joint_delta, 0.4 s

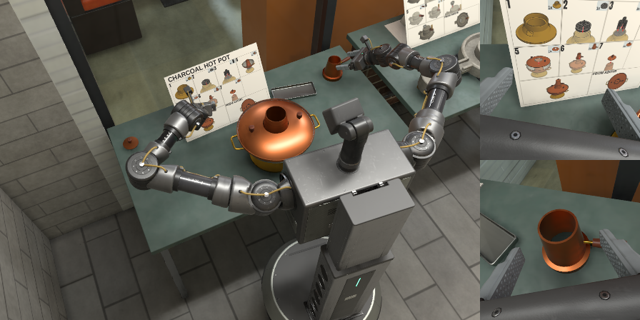R joints 95 49 -121 73 -8 15 -87, 744 -364 113, 65 48 -58, 59 -81 0, 92. L joints 112 65 -100 123 -57 -23 -48, 591 347 260, 76 -16 -63, -20 -98 0, 110. Torso joints 620. Base. Camera -587 492 1623, 54 -14 -83, -31 -95 -4

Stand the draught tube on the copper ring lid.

R480478505471509501504500 L499500500499501500499500 B500500500
